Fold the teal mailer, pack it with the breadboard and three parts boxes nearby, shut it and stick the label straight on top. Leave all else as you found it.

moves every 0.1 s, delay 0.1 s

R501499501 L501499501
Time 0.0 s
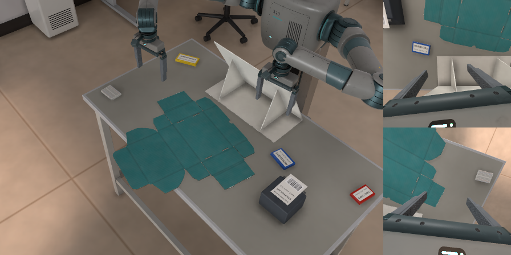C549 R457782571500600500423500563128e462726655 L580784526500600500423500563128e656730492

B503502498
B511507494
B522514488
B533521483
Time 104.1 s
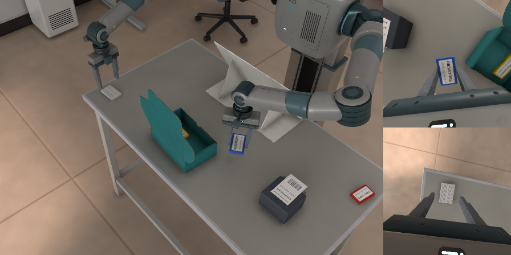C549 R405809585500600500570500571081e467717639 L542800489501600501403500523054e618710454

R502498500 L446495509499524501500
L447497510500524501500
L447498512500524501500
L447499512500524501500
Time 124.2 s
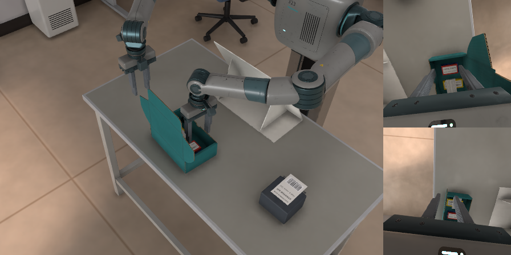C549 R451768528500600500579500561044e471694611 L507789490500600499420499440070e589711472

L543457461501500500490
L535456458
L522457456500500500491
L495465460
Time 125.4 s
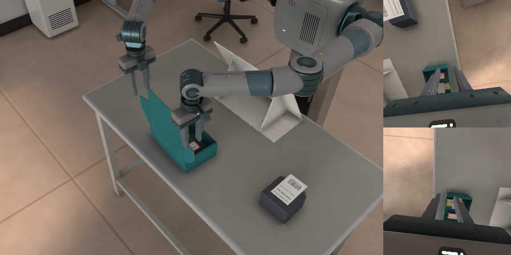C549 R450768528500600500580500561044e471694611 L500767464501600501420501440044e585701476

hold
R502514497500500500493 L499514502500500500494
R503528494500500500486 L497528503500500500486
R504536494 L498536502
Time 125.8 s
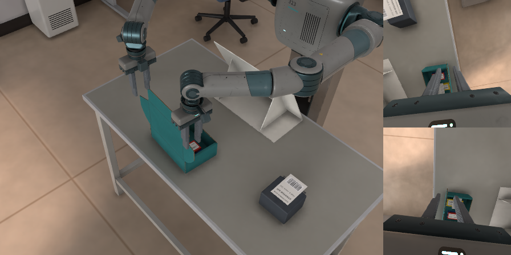C549 R451770528500600500579500561031e471695611 L500769464500600500420500440030e585701477

R503534496 L499534501
R502523498 L501523500
hold
L503503501
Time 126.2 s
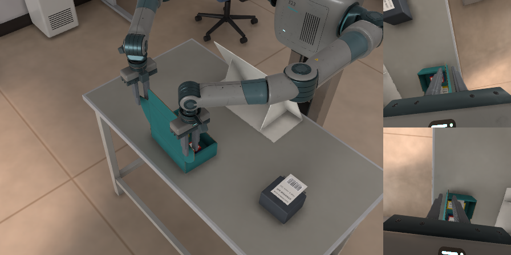C549 R451780526500600500579500561030e471701609 L499780464500600500420501440030e583708477

R502500501500500500470 L503500501500500500470
hold
R501499500
hold
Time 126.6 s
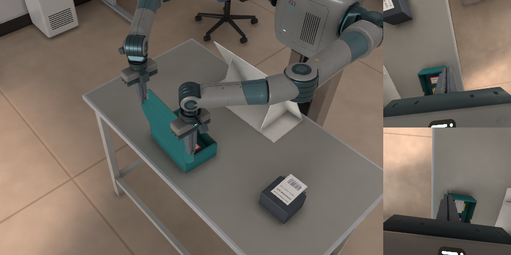C549 R451781527500600500579499561002e471701609 L499780464501600500420501440002e583708477

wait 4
R502498499
R503498499
hold
hold
R506498501499508500500 L504499503500491501500
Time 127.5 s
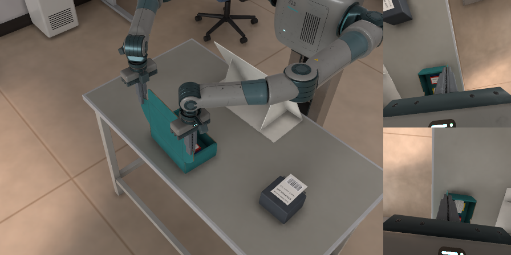C549 R451781526500600501580499561002e471701609 L499780464501600500420501440002e583708478

R508498502499516500500 L506499505500483501500
R510498503499522500500 L507499507500478501500
R511498503500524500500 L508500508500476500500
R512498503500525500500 L507499509500475500500
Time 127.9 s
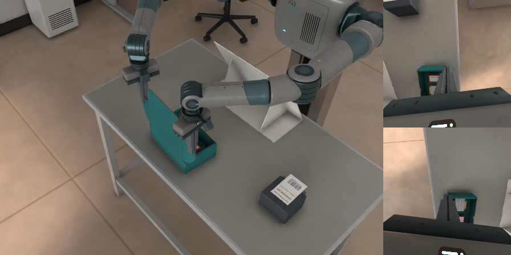C549 R453781527500600500589500546002e471701610 L500780465500600500432500427002e585708476

R512498502500526500500 L507499509500474500500
R512498501500526500500 L506499510500474500500
R513498501500526500500e501496499 L506499510500474500500
R513498500500526500500e501496497 L505499511500474500500
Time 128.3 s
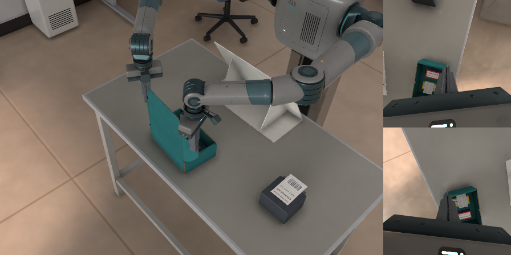C549 R456781528500600500598500520002e470700612 L502780468500600500455500411002e587707474

R513498499500526500500e502495497 L505499511500475500500
R513498499500525500500 L504499511500475500500e498497502
R513498498500525500500 L504499511500475500500
R512498497500525500500 L503499511500475500500
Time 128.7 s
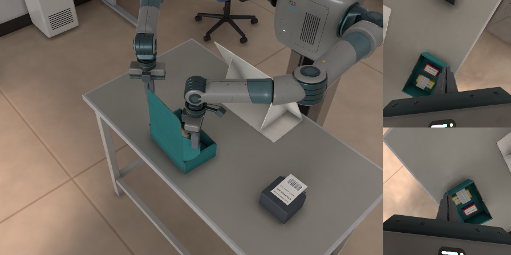C549 R459781529500600500600500491002e471698612 L503780471500600500482500402002e589707473

R512498497500525500500 L502499511500474500500
R512498496500526500500 L501499511500474500500
R512498496500526500500 L501499511500475500500
R512498495500526500500 L500499510500475500500
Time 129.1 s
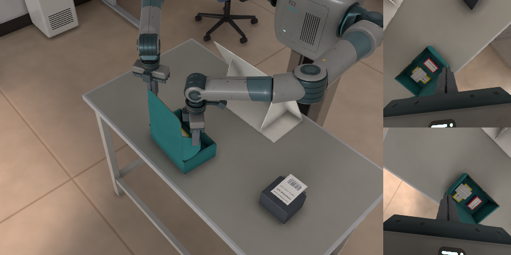C549 R462781528500600500593500463002e471697612 L503780474500600500511500401002e589705473

R511498495500525500500 L499499510500475500500
R510498494500525500500 L499499510500475500500
R510498494500525500500 L498499510500475500500
R509498493500525500500 L497499509500475500500
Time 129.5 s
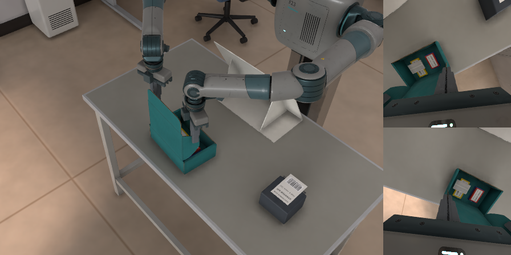C549 R465781526500600500579500438002e471696610 L502780478500600500539500408002e588705473

R509498493500525500500 L497499509500475500500
R508498492500525500500 L496499508500475500500
R507498492500525500500 L496499508500474500500
R507498492500526500500 L495499507500474500500
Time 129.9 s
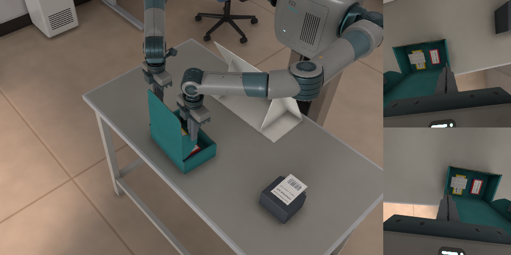C549 R468780524500600500558500419002e472696608 L501780481500600500563500422002e586704475

R506498492500526500500 L495499507500474500500
R505498491500526500500 L495500506500475500500
R504499492500524501500e504498488 L495500505499476500500
R503498494500517501500e504497489 L497500504499482500500
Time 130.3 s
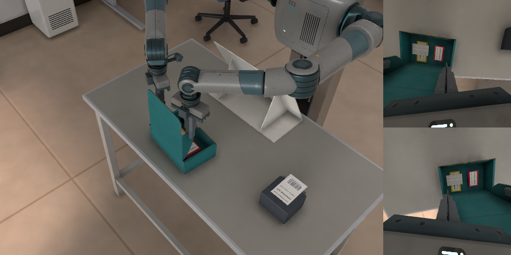C549 R469780521500600500533500405002e473695605 L498780483500600501582500443002e584704478

R502498498 L499500501500491500500
R501498502500497500500 L504499498500504500500
R499498506500487500500 L507499496500514500500
R498498508500480500500 L509499494500520500500
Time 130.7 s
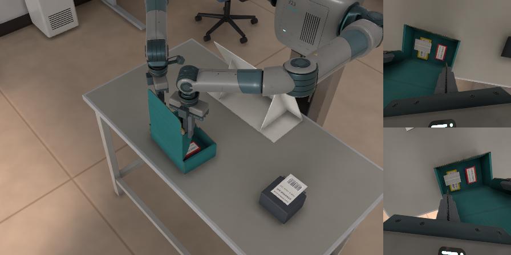C549 R470780520500600500526500403002e474694603 L497780483500600500586500449002e582704479

R498498510500477500500 L510499494500523500500
R497498510500475500500 L509499493500524500500
R497498510500475500500 L509500493500525500500
R496498509500475500500 L509500492500525500500
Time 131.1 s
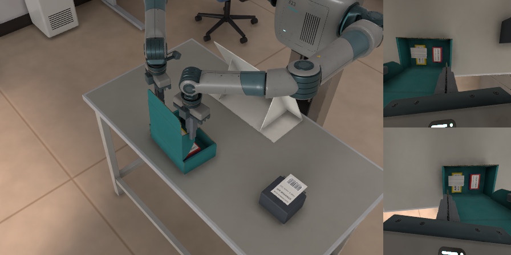C549 R468780523500600500549500413002e473695606 L500780481500600500571500429002e585704476

R495498508500476500500 L508500492500525500500
R495498508500476500500 L507500492500524500500
R495498507500476500500 L507500492500524500500
R494498507499476500500 L506500491500524500500
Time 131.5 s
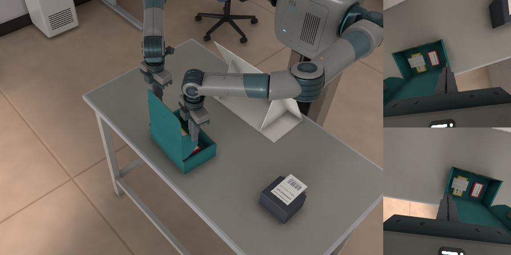C549 R466780525500600501571500430002e472696608 L502780479500600501548500412002e587705475

R494498506499476500500 L505500491500524500500
R493499505499475500500 L505500491500524500500
R494498505500477501524e500500500 L504500491500523500524
R496498503500483501500 L504500494500517500500
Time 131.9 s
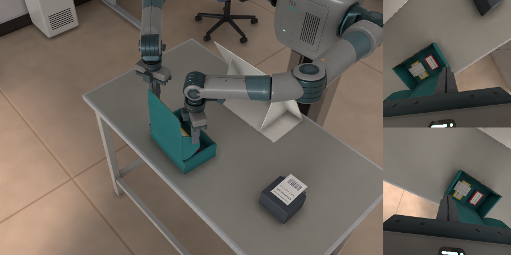C549 R464781527501600500588500452004e471697611 L503780476501600500523500403002e588705473

hold
hold
hold
hold
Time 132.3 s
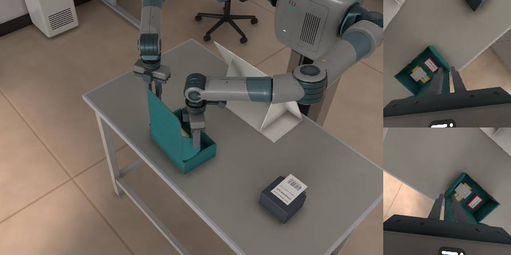C549 R463780528500600501593500463026e471697611 L503781475501600500511500401026e588706473

hold
R502479500500500500503 L501478500500500501503
R502459500500500500504 L502460499500501501507
R502442500 L504455496500505500500
R502437501 L508464492500510500503
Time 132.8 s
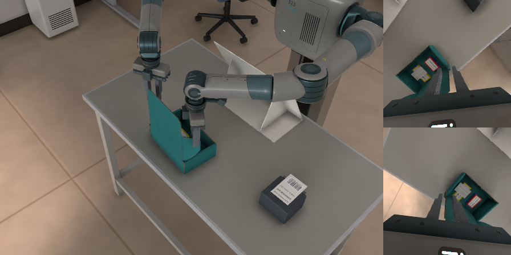C549 R463776528500600500593500463030e471694612 L503776474500600500511500401033e589703473

R501436499 L511480487500516500500
R500437495500499500513 L512490483500519500504
R497443484500496500500 L513497482500521500500
R493451472500493500520 L513498481500522500503
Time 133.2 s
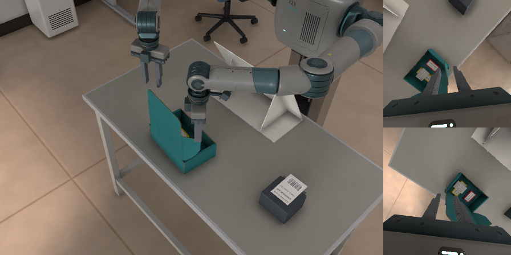C549 R462755527500600500593500463043e473685612 L506767471500600500496500400040e591698471

R489466459500489500500 L513499482500522500500
R486480449500486500515 L513499481500522500504
R485495445500485501500 L514499481500522500500
R485503448500485501500 L514499481500522500503
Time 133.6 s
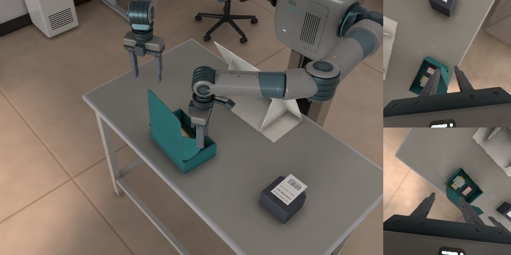C549 R459742516501600500596499473078e478681599 L509766465500600500472500404047e595699468

R490506464 L514499482500522500500
L513499483500521500500
R499501495 L509498489500515500500
R500500500499499501500 L506498495
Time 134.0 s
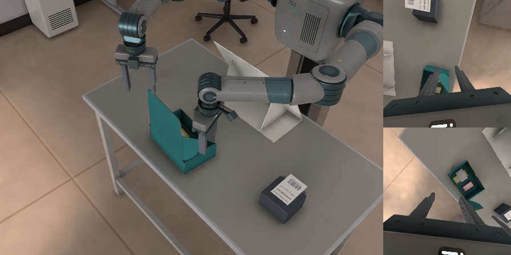C549 R455743502501600501599499485078e486685582 L513767458500600500449500414050e599699465

hold
R501500501
hold
hold
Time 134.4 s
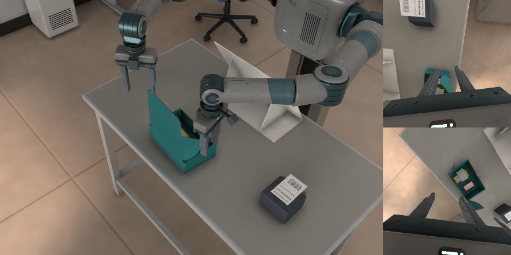C549 R455744502500600500599500486078e486685581 L514766457500600500443500418050e600699465

hold
hold
R502498502 L501498503
R502499502
R502499502
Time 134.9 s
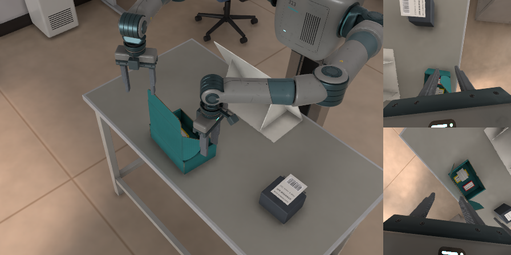C549 R455744502500600500599500486078e486685582 L514766457500600500443500418050e600699465

L501499501
hold
hold
R503509503 L502502501500507501503
R506518505 L504505501500513501505
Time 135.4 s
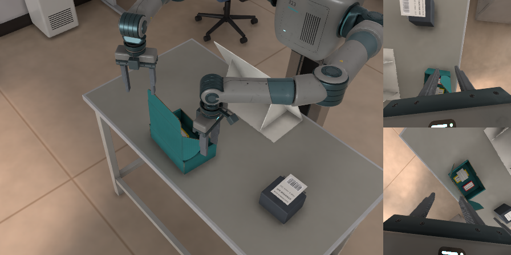C549 R455744502500600500599500486078e485685582 L514767457500600500442500419052e600699465

R508522507 L505508500500518500500
R509518508e494505508 L505509500500519500500
R510514508e495503507 L505509500500520500500
R511511508e495504507 L505509500500520500505
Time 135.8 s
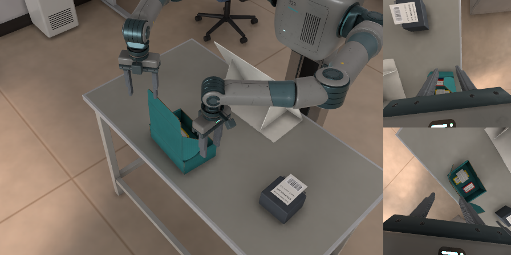C549 R457750504500600500599500486078e483687585 L515769457500600500428500431055e601701464

R513510508500498500500 L506509500499520500500
R513512508500496500500 L505509499500520500500
R513515506501492500500 L504510499500521500500
R513517505501489501500 L503509499500519500500
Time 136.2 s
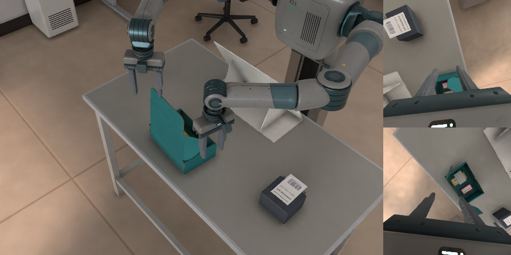C549 R461751507501600499599499489078e481686589 L517772457500600500414500449060e602703463

R514518504501485501500 L502507499500514500500
R514520503500482502503 L502504499500508500503
R514521502500480502503
R513522500500478503503
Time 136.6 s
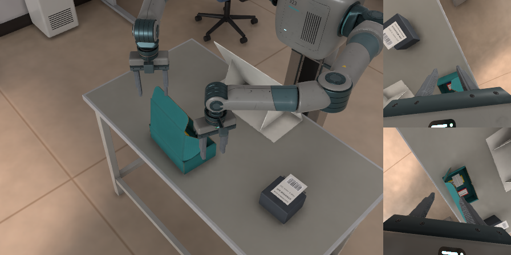C549 R465753508502600500600498506081e480687592 L518774457500600500407500463063e603704462

R512519499500478503500
R512517498499477502503
R511517498499477501500
R510519496499476501503
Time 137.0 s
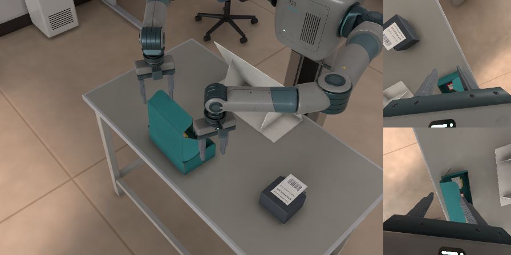C549 R469760508501600500595499531086e479690593 L518775457500600500407500463063e603704462

R508521495499476501500
R507523493499477501500
R504524494499483501500
R502525495499489501500
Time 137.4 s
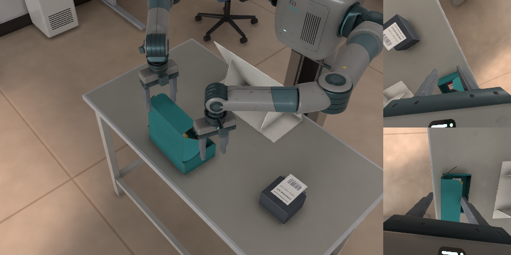C549 R472766506501600500584499554090e478694591 L518775457500600500407500463063e603704462

R501519497
R500511499
hold
hold
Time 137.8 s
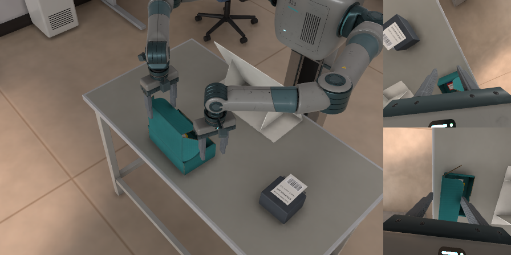C549 R472771505500600500580500560089e478697590 L518775457500600500407500463063e603704462

hold
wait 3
L500499500
hold
hold
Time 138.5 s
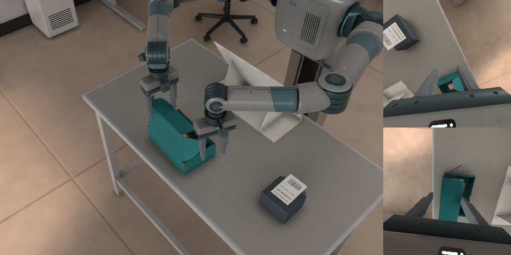C549 R472772505500600500580500560089e478697591 L518774457500600500407500463063e603704462

L501500501
hold
hold
R501501501500499501492
R502501501500498501484
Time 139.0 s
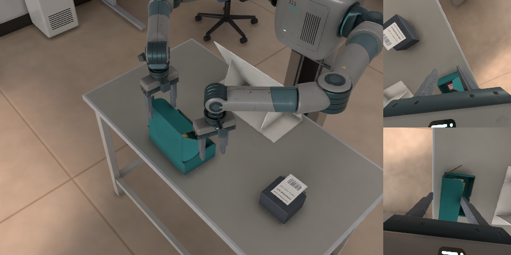C549 R472772505500600500580500560088e478697591 L517775457500600500407500463063e603704462

R503502501499498501500
R503502501499498502493
R503503501
R502503501499499501492
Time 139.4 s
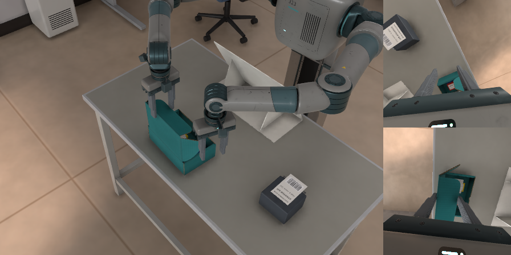C549 R473772505499600499579501562067e478698591 L517775457500600500407500463063e603704462

R502503502
R502504502500500500494
R501505501
R500506500500500500493
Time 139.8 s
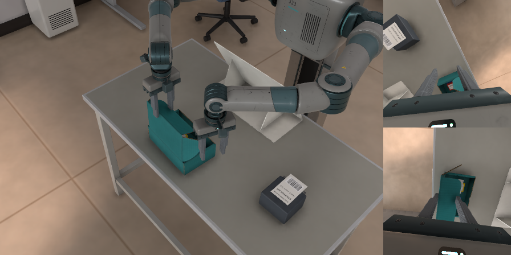C549 R473773506499600499578502562054e478698592 L517775457500600500407500463063e603704462

R499507499
R499507499500500500494
R498507499
R498508498500500500493
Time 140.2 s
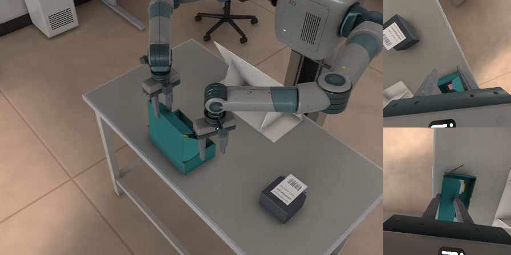C549 R472775505499600499578501562043e478699591 L517775457500600500407500463063e603704462

R498509498
R498509498
hold
hold
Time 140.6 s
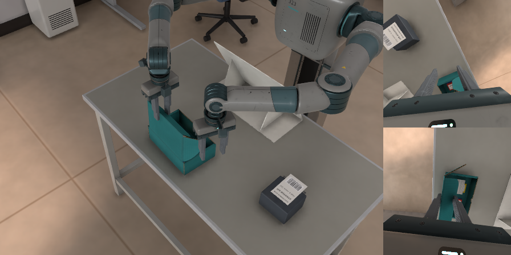C549 R472777504499600499578501562037e478700590 L517775457500600500407500463063e603704462

hold
hold
R504491503499500501527e501492500
R506480505499500501531e500487504
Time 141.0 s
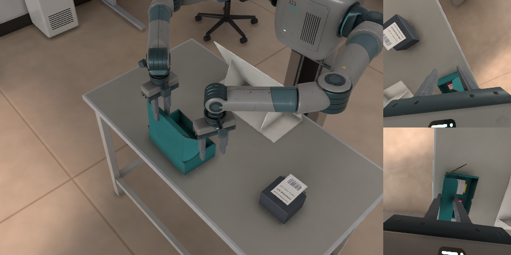C549 R471778504499600499578501562037e478701590 L517775457500600500407500463063e603704462

R507469506
R505463506500500501510
R498457506
R488453508500500500497
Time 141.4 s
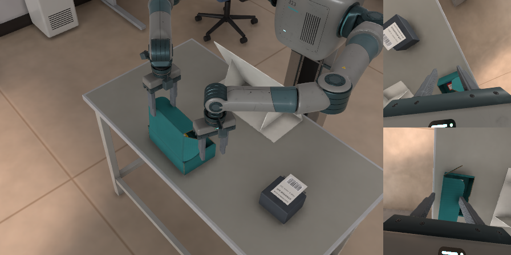C549 R473769506498600498578502562077e478695592 L517775457500600500407500463063e603704462

R474464520500497500500
R463479532500493500490 L498500501
R452496540500487500500 L481503504500499501500
R448507541500483500496 L462508508499498501500
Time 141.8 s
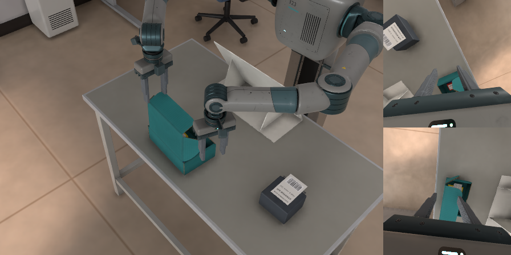C549 R464758512498600498575503566066e477690597 L517775456500600500407500463063e603705462

R451521536500483500500 L447512510
R460535529501485501500 L445513510498498502500
R474549519501490501500e494527505 L460509507
R488556510e497527500 L479504504
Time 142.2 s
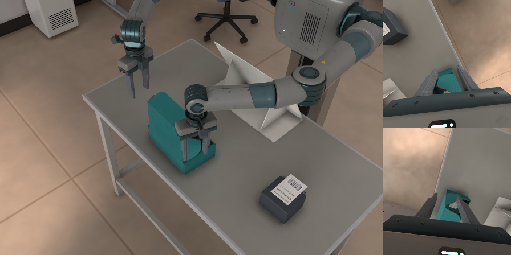C549 R448766523499600498562502578062e472695607 L501779459499600500408499461063e588708473

R498543504e498523496
Re500513496
R502507500
hold
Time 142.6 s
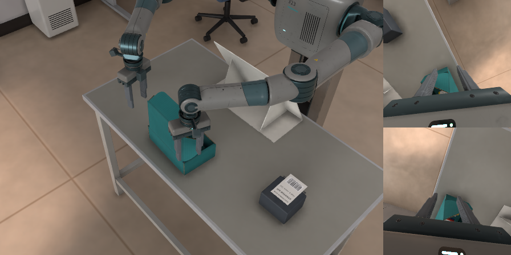C549 R447779525498600499560502580062e471702608 L497779459498600499408498461063e583709478

hold
R501499500
hold
L503499500
R502499498 L504499500
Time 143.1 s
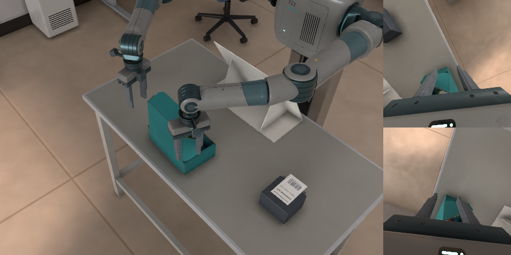C549 R446779525498600499560502580062e471702608 L497779460498600498408497461063e583709478

hold
hold
hold
hold
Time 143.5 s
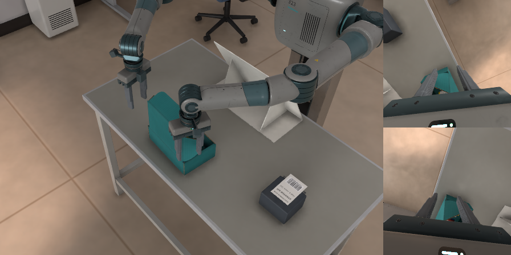C549 R446779524498600499560502580062e471702607 L497779459498600498408497461063e583709478

R512501497499500501500 L503501511
R522503494 L504503521499499501500
R530504492498501502500 L504505529499498502500
R534503492498504502500 L504504532498496503500
R534502490497506503500 L502503533498494504500
